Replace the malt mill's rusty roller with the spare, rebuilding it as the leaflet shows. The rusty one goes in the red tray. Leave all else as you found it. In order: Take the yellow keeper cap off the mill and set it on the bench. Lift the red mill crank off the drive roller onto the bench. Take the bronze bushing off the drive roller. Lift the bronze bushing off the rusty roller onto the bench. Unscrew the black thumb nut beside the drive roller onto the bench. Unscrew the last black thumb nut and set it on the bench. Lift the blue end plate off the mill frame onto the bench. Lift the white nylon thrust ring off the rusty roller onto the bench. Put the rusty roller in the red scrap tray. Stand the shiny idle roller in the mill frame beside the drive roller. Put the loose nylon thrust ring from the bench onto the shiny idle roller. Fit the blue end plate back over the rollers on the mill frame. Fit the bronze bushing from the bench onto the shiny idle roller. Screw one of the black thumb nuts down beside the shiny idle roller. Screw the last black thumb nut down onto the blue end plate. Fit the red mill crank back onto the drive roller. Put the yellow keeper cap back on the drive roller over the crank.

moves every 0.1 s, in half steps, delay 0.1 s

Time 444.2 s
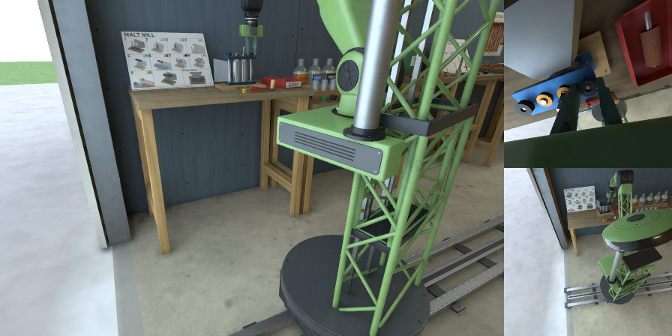C523 R497517652500600500597500526028e534389563

R500498500500580500500
R500498500500578500500
R500498500500578500500
R500498500500578500500
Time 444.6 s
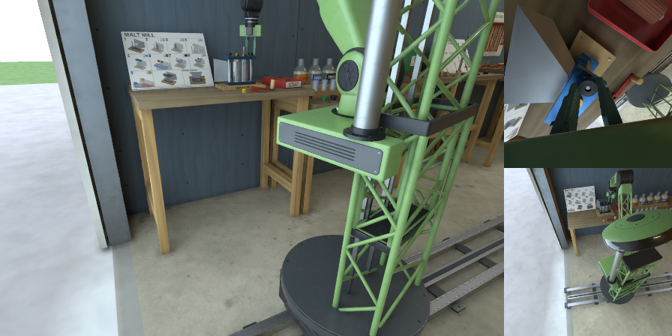C523 R497517652500600500594500466028e534389563

R500498500500578500500
R500498500500578500500
R500498500500580500500
R500498500500580500500
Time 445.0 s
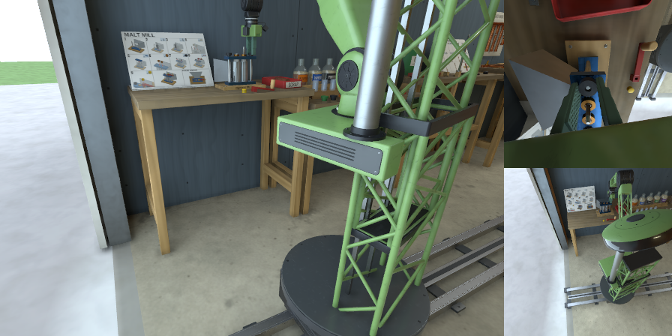C523 R497517652500600500558500419028e534389563

R500498500500558500500
R500500500500526500500
hold
hold
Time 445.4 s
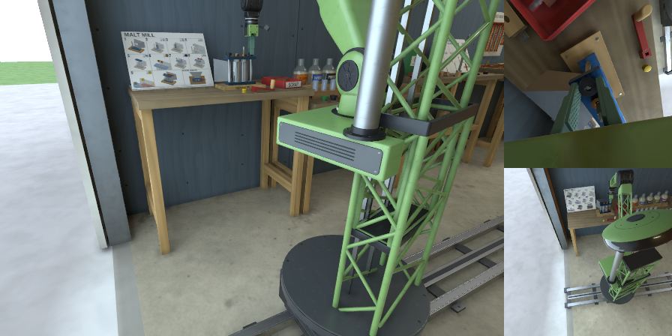C523 R497517652500600500522500402027e534389563

R500500500500504500510
R500500500500502500505
hold
hold
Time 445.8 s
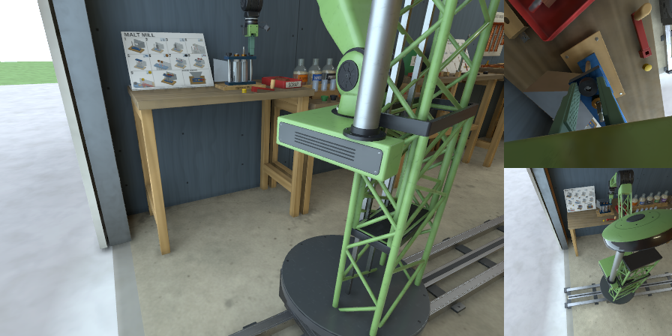C523 R497517652500600500521500402035e534389563

R500496500
R500480500
R499468499500494500500
R499478499500464500500
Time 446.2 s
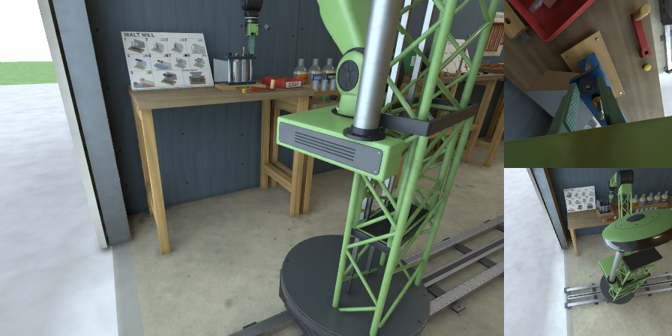C523 R497516652500600500521500402032e534389563

R500496500500434500500
R501500501500422500500
R500498500500420500500
R500500500500420500500
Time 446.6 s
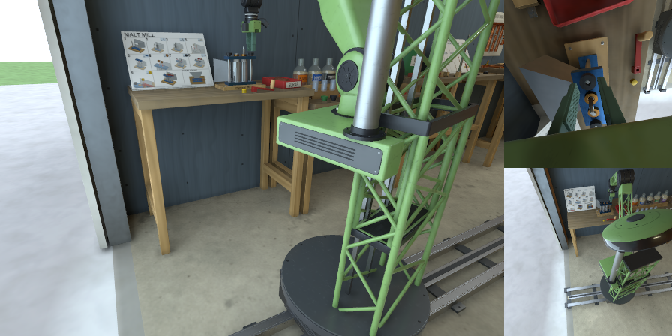C523 R497513652500600500559500419032e534388561

R500502500500422500500
R500500500500422500500
R500500500500420500500
R500500500500420500500
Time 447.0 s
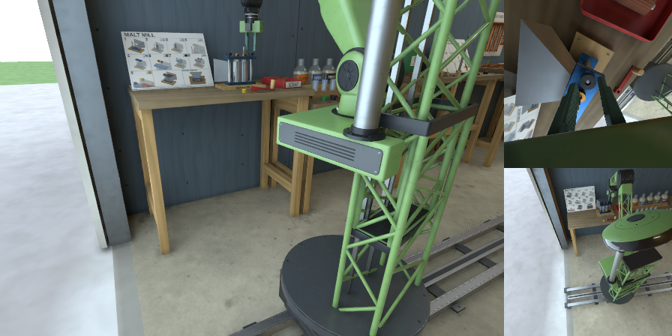C523 R497513652500600500595500467032e534388561

R500500500500420500500
R500500500500420500500
R500500500500422500500
R500500500500422500500
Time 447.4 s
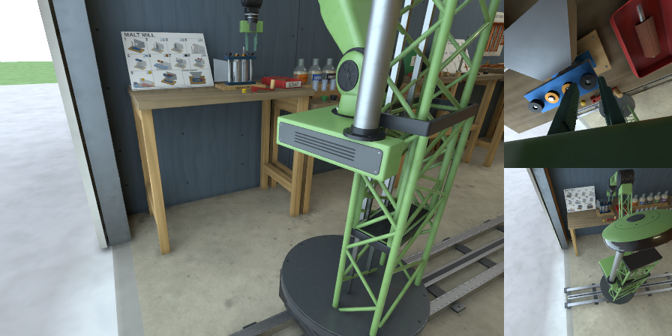C523 R497513652500600500596500528032e534388562

R500500500500420500500
R500500500500420500500
R500498500500424500503
R500484494500446500500
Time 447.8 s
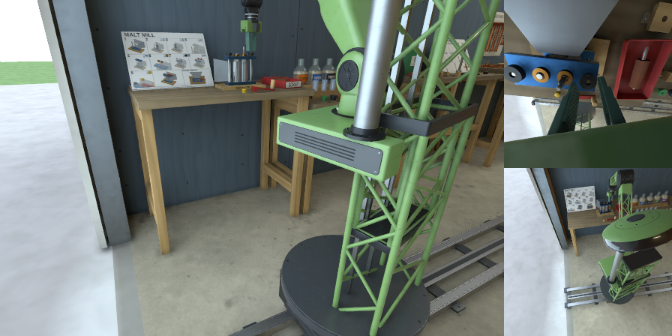C523 R497513652500600499562501578032e534388562

R502470485501468501500
R506472456501474504500
R511484427500472506500
R513498411500468506500
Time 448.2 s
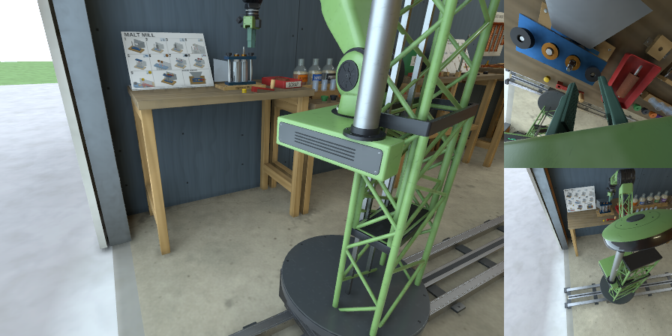C523 R497508647498600500534501594035e536384557

R512512410500466506500
R510524417500466506500
R512530424500466506500
R510540434498466504500
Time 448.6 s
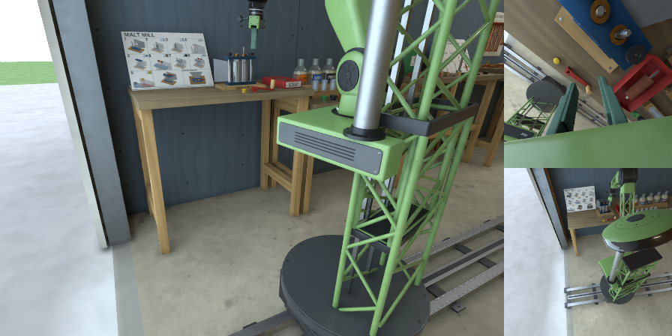C523 R500510628494600499509501600035e540375545

R508550444498466504500
R506560454500466506500
R504566461500468506500
R503574470500468506500
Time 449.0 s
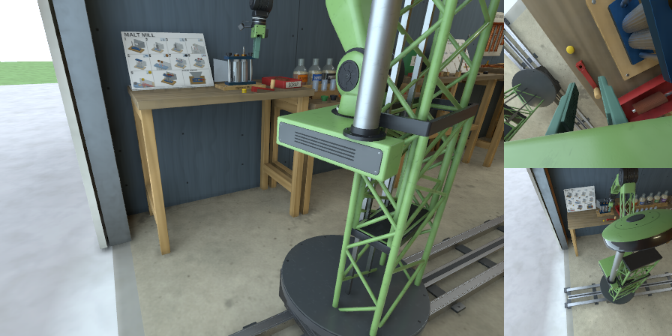C523 R502521615490599497482501598035e540374544

R501578480500468506500
R502566490498476504500
R500548494497484503500
R500528497500490503500
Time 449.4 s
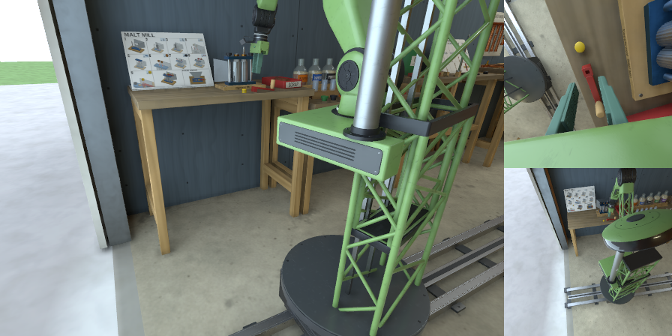C523 R502537610487599494460500592035e537380552

R500514500501494501500
R500504500
hold
R500500500
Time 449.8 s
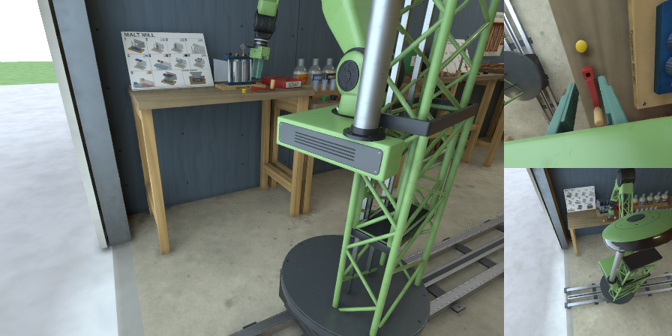C523 R502541610487599494455500590035e536382555

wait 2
R497520500
R494544497
R492558497499502499500
R493556495
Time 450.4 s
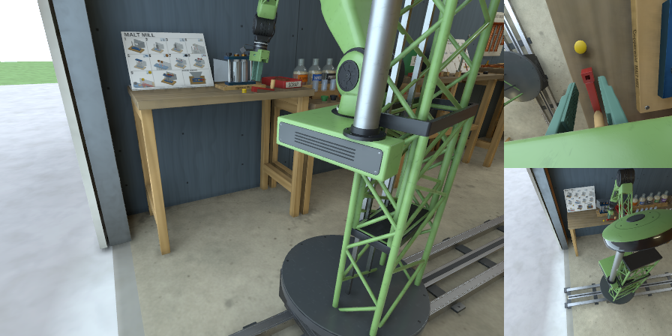C523 R502546610487599493456500590035e534385558

R494546497500500500500
R496530498
R497514500
hold
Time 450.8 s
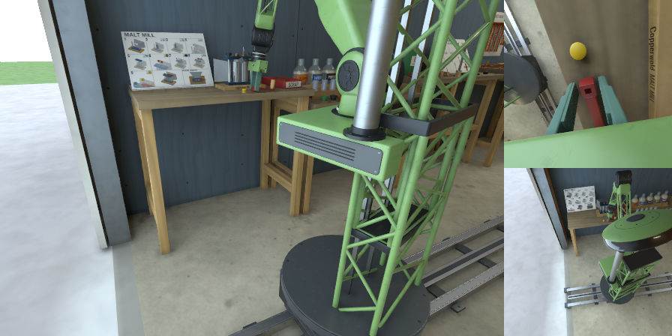C523 R500556609487599493456500590035e530391564

hold
R501500501500500500465
hold
hold
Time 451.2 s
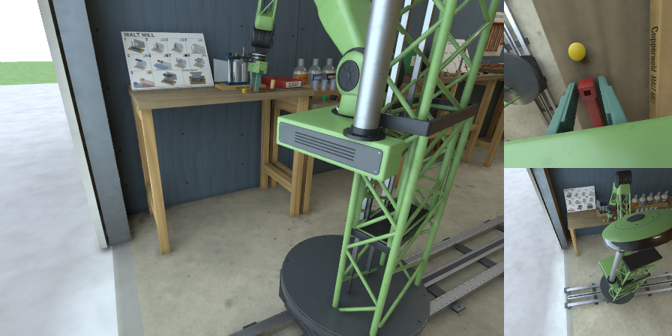C523 R500557609487599493456500590032e530391564

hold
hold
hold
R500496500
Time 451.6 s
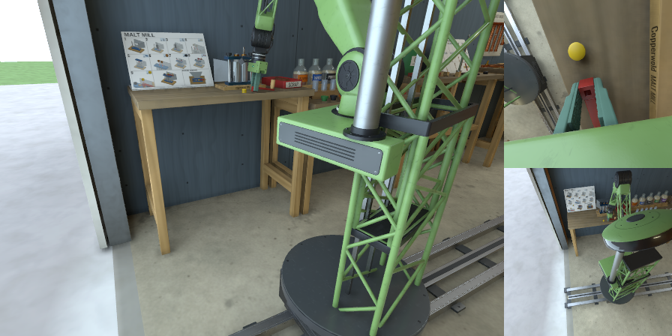C523 R500557609487599493456500590022e530392564

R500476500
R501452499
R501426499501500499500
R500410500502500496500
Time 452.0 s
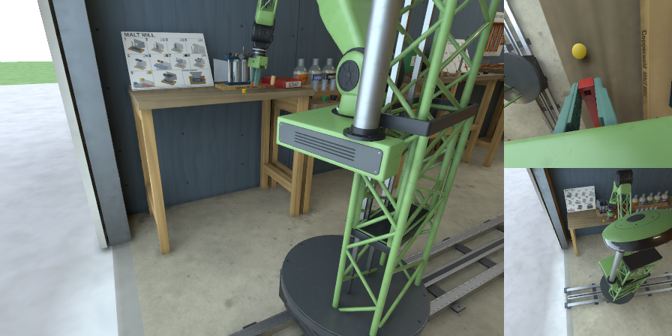C523 R500550609487599493456500590022e532388561

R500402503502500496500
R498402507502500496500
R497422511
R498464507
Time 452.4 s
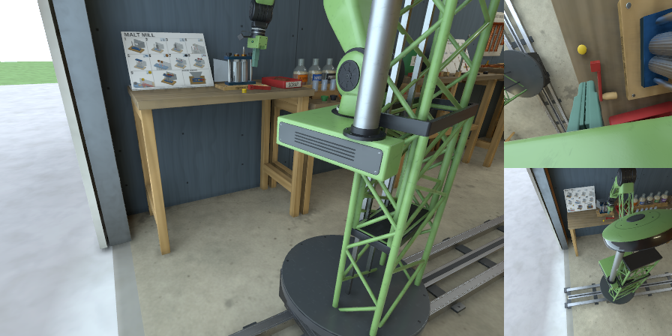C523 R500528610490599495456500590000e537377547

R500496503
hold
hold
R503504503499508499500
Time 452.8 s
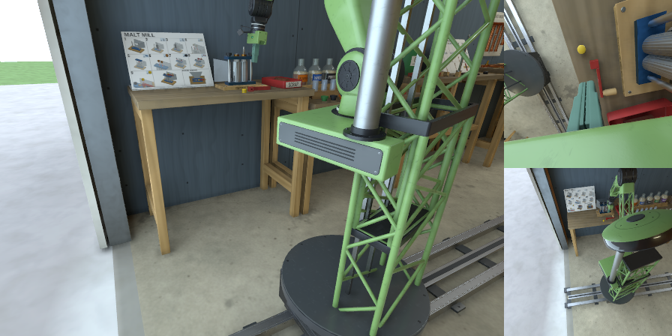C523 R500526611490599495456500590000e538375545

R505506509499518499510
R509510513500526497508
R511512515499532496509
R512512516497536494500
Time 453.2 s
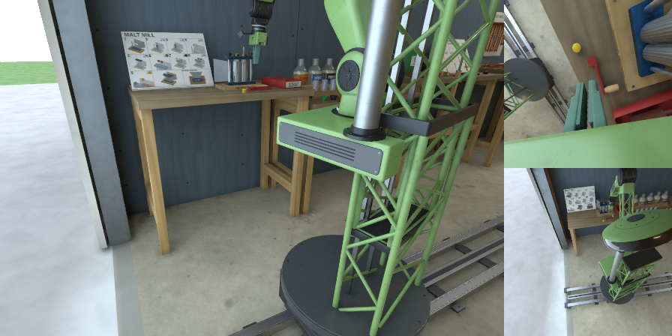C523 R502527613491600496471502596006e538376546

R512512516497536494505
R512512516499536496500
R512514516499536496504
R512514516497536494500
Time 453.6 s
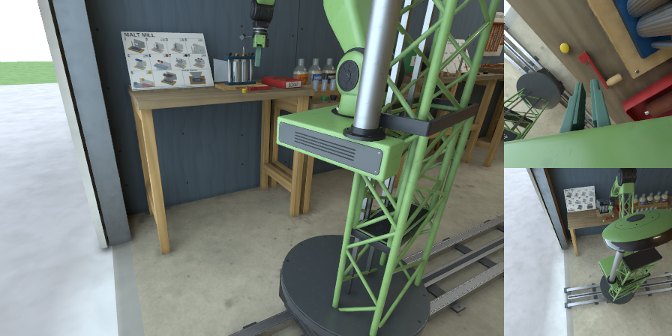C523 R504530616494600496499504600014e538378550

R511514515497536494503
R512514513499536496500
R514512515499536496503
R512512516497536494500
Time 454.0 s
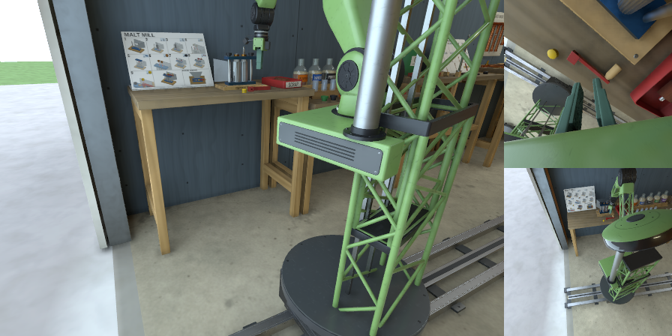C523 R507533620496600496527505596021e538381553

R512514516497536494503
R512512516499534496500
R511512515499534496504
R511512515499536496500
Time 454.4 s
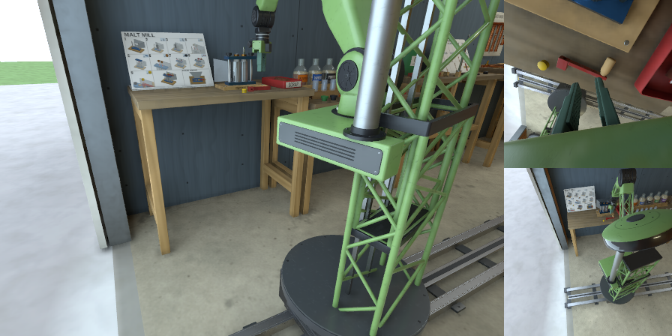C523 R510536623499600495552505585027e538383557

R511514515497536494503
R512514516497536494500
R511514515499536496500
R512516513499536496500
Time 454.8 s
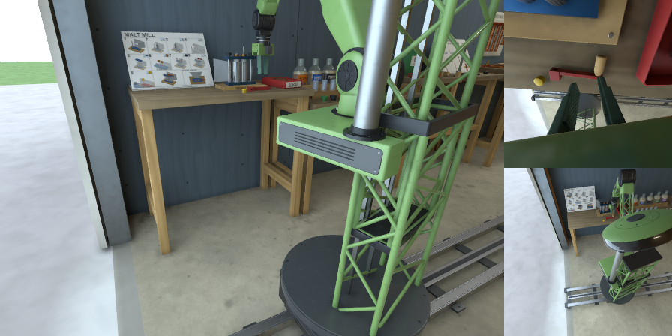C523 R512539627501600493574504567032e538387561

R512522513497536494500
R512534516497534494500
R512536516499532496503
R508530512500526497500
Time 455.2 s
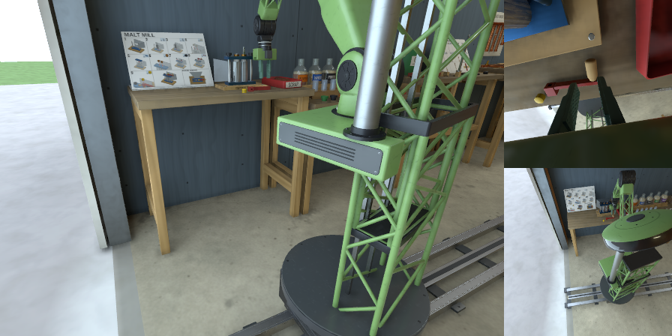C523 R515545630503600491589501545032e538391567

R505522506500518497500
R503512503500510497500
R501504501500504500500
R500500500
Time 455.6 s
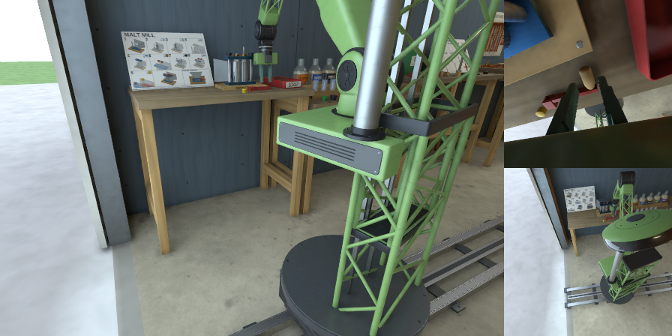C523 R516549631504599490594500534035e537394571

hold
hold
R500500500
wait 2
R500512500494498497500
R499524499490496495500
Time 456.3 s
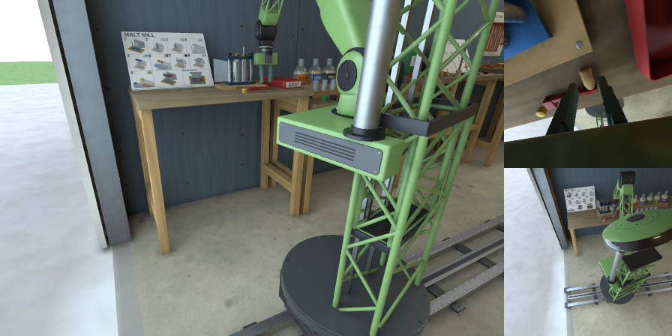C523 R516549631503599490594500534035e538394571

R497530500490496495500
R500524500492496497500
R500522500493496498500
R501520499496498498500
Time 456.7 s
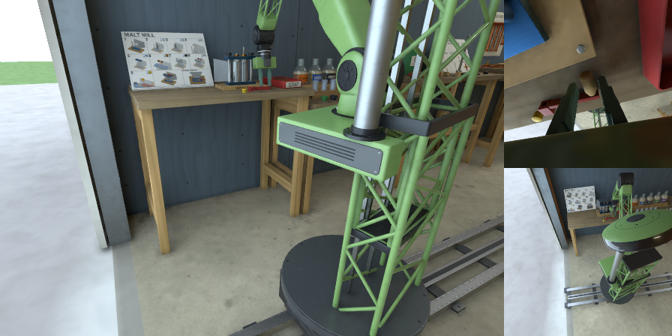C523 R516555631507598483593500536035e535400576

hold
hold
R500500500500500500465
hold
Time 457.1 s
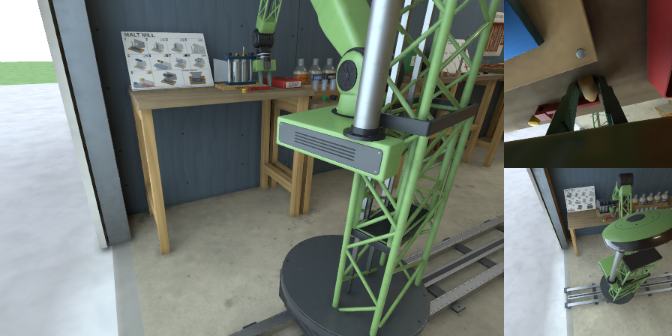C523 R516557631508598482593500537035e535402578

hold
hold
hold
hold
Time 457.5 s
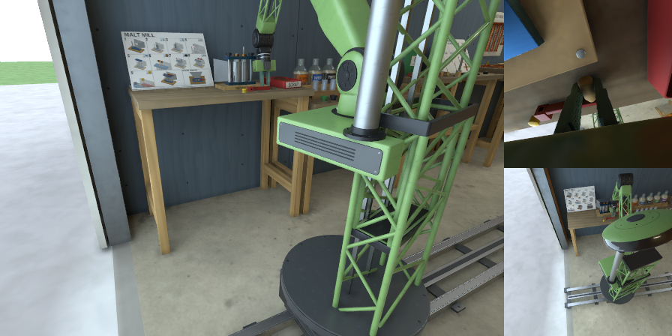C523 R516557631508598482593500537021e534402578

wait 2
R500496500501502501500
R499492499504506502500
R500488497507506502500
R500488494513504505500
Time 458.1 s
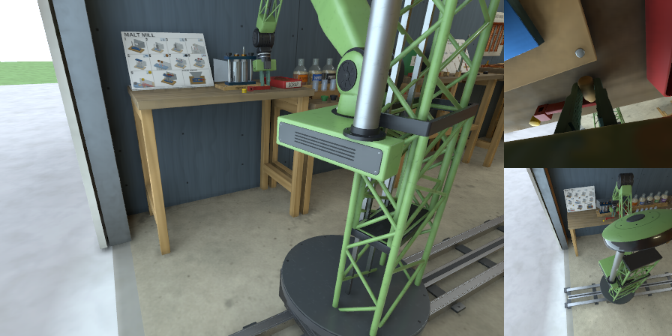C523 R516557631507598483594500535021e535401577

R499488490521504508500
R499484487526504511500
R499482490531504513500
R500484494533504513500
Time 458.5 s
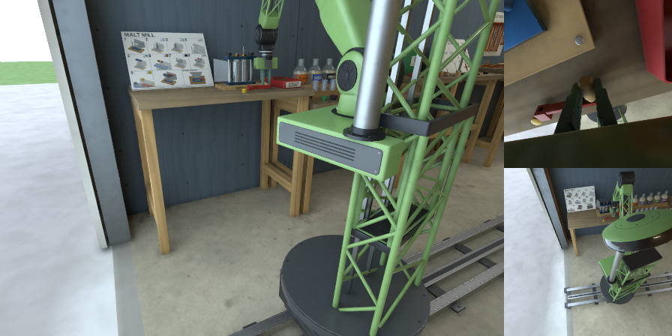C523 R516554629501600498595500532021e537394570

R499486501533502513500
R498486504533502513500
R498488504532504514500
R497488506532504514500
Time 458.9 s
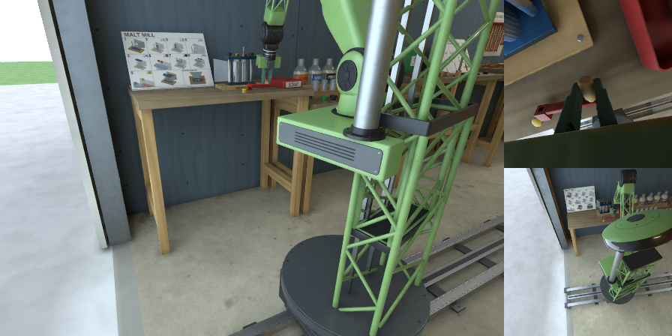C523 R516551629492597523595501530021e539387563

R498488507533502513500
R497488506533502513500
R498490504532502514500
R498492504532502514500
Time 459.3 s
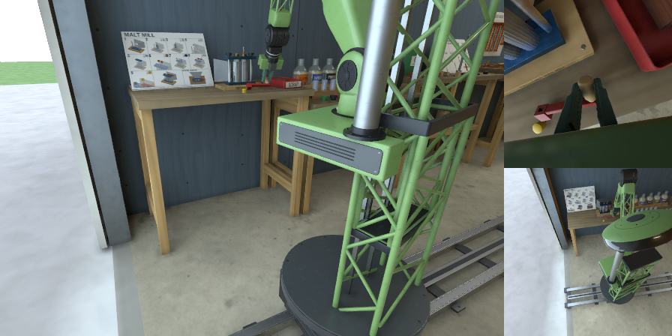C523 R515548630483587547596503528021e540385561

R498494504533504515500
R498492504533504515500
R498494504532502514500
R498496504532502514500
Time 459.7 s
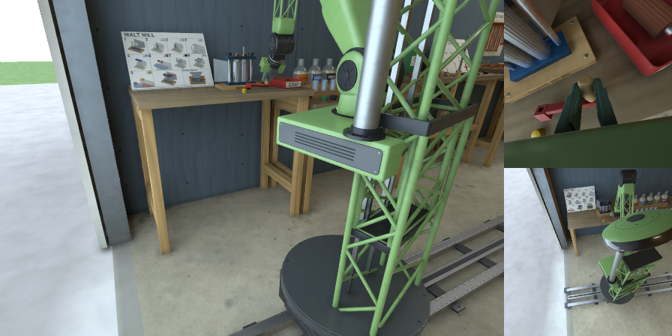C523 R515546631476570567596507527021e539389565

R497496506533502515500
R498496504533502515500
R498498504533500515500
R500500503533500515500
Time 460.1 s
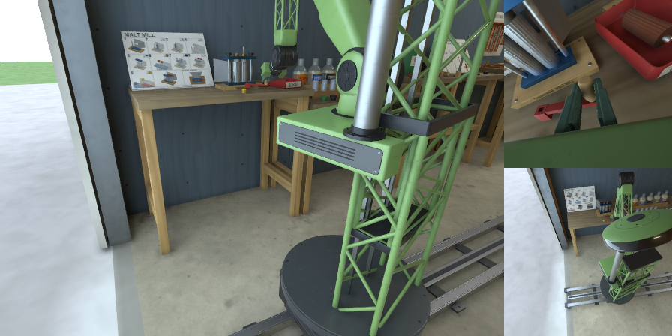C523 R514545632471549582595511528021e535399575

R500502503532502514500
R499504501528502512500
R499506501519500509500
R501508501511500506500
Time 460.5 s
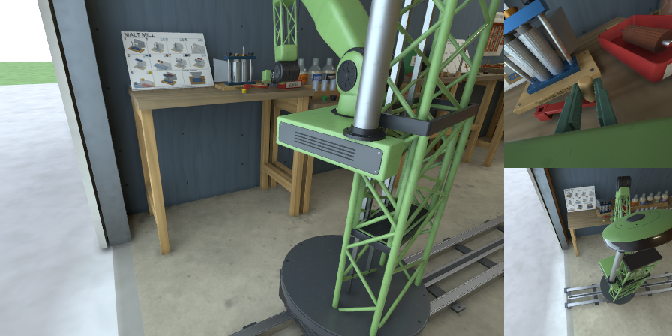C523 R514546632467526591594514530021e530414587

R500506500506500503500
hold
R500500500
hold
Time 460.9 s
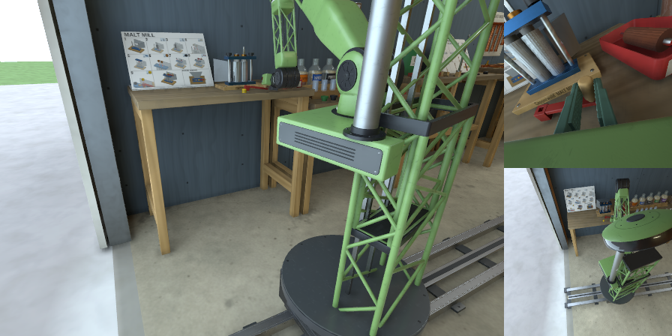C523 R514547632467520592594515531021e529420591

hold
hold
R500500500500500500515
hold
hold
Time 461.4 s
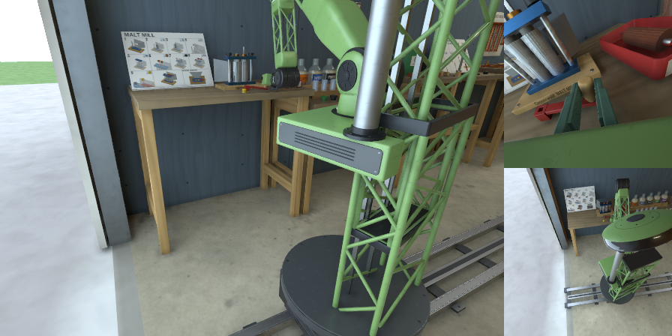C523 R514547632467520592594515531026e529420591

hold
R500494500496500498500
R500484500490500495500
R501476499486500494500
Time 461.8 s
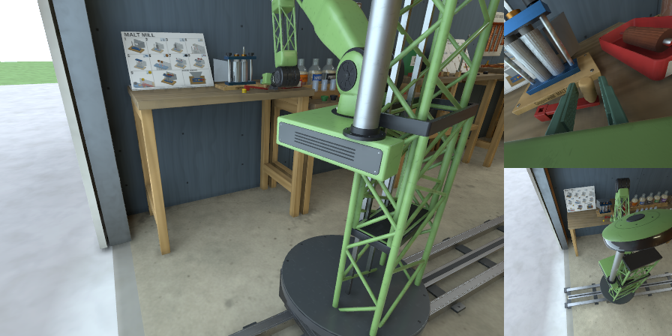C523 R514546632467522592594515530036e530419590

R501476499482500492500
R501476499479498489500
R500478497477496483500
R499482496474496481500
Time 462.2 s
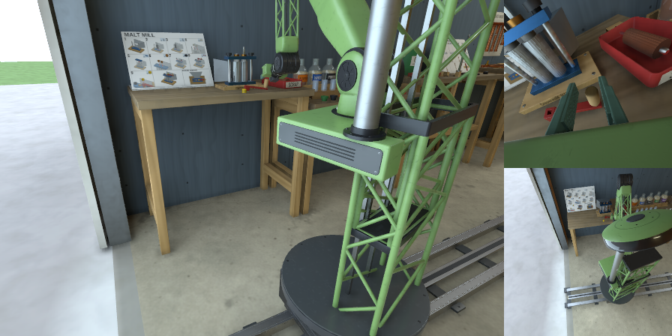C523 R515541632468537587595512530036e534404579

R496482493474494478500
R493486493480490475500
R490494493484484474500
R488500492488480473500
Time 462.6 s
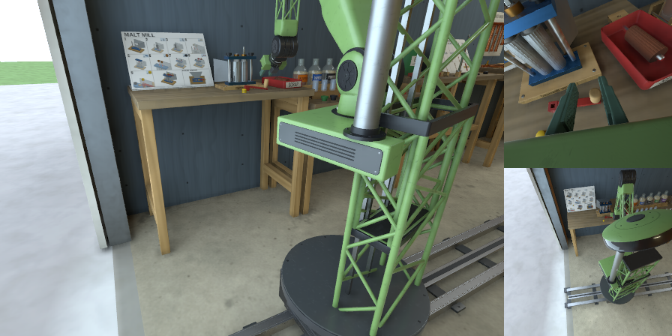C523 R513538631471556578594500535036e538389564

R488502492490480471500
R486502494490480471500
R486500494490480474500
R485500492488478475500
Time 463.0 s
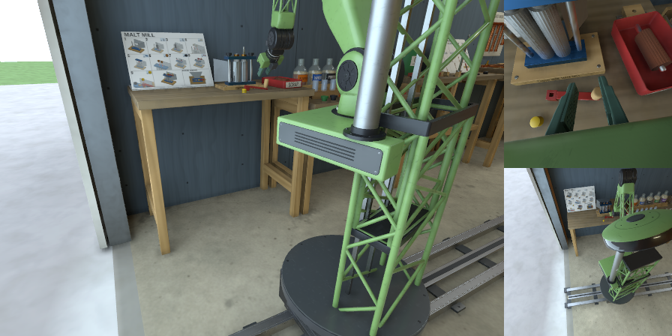C523 R510538629473568568586484549036e539384558

R485500492488476475500
R488502492490476474500
R488502492488478475500
R488502492487478477500
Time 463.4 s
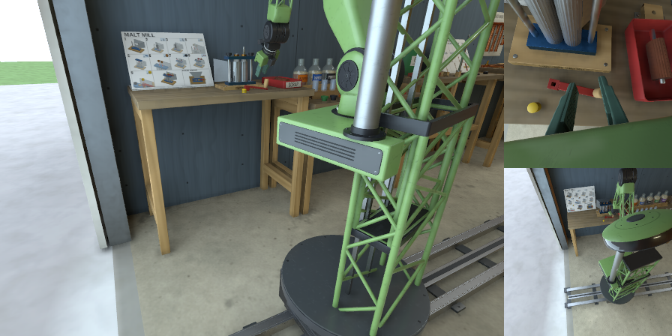C523 R507538627476578558571474565036e538381553

R486502494488476478500
R486504494488474478500
R486504491487474480500
R488504492485474481500
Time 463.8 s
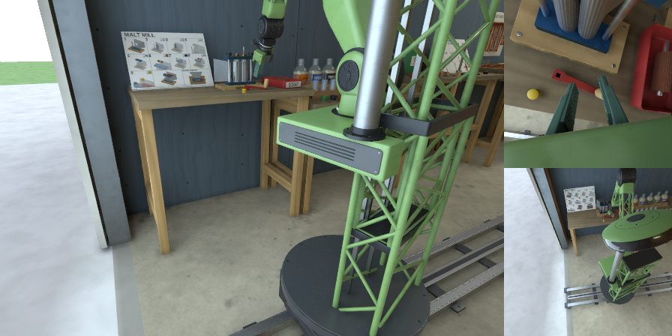C523 R504539626480587545552470580036e537379551

R488504492485474481500
R486504494485474481500
R486504494485474481500
R488504492485472484500
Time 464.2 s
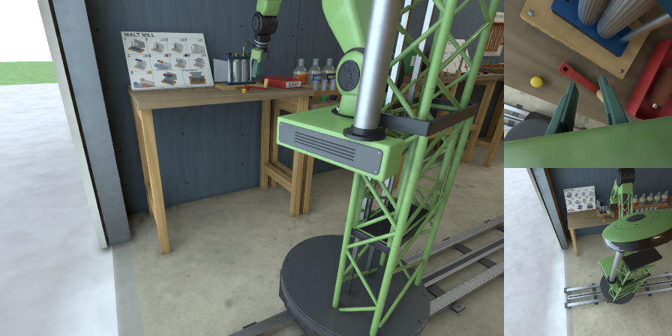C523 R501540624486594532531474591036e535380551

R486504491484472485500
R485504492483472488500
R485504492483472491500
R486504494485470495500
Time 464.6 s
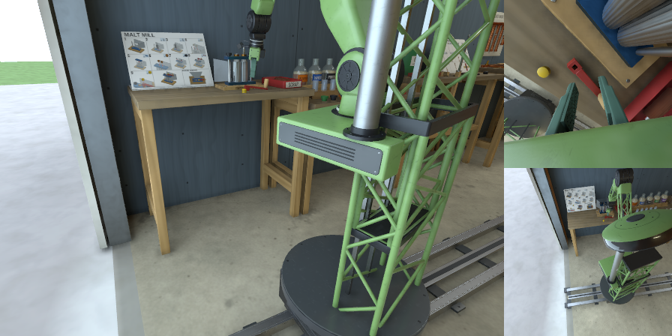C523 R498540623491598517507483598036e532382553

R485504495486468499500
R483504494487468504500
R483502494486470505500
R486502494487474504500
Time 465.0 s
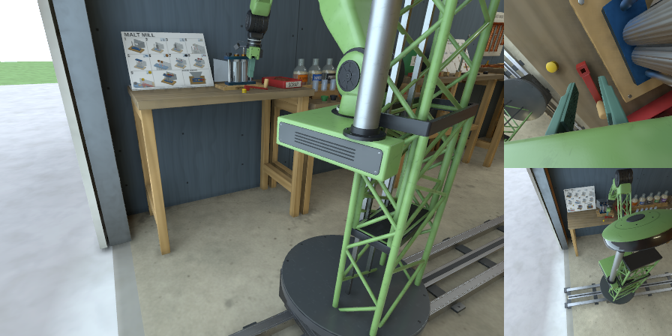C523 R495541621488599504483494598036e532384556

R489502497490480504500
R493500495494486503500
hold
hold
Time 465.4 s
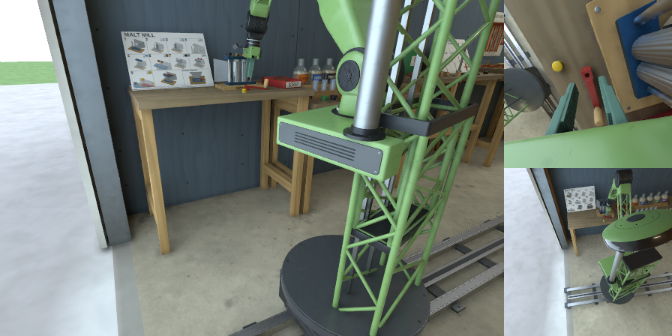C523 R493541620486599496470500595036e531387559

hold
hold
hold
R499522499
R496544498500498500500
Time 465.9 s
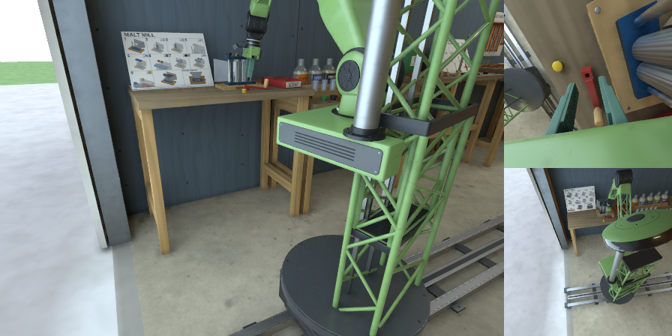C523 R493542620486599496470499595036e531387559

R493558498
R493556495
R493546495
R496532498
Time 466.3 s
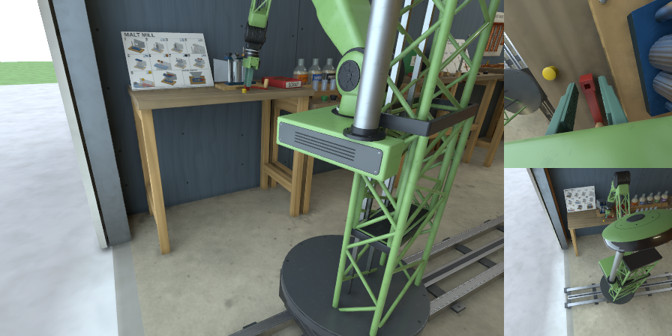C523 R491554619486599496469500595036e527393565

R499514499
R500504500
hold
R500500500500500500464
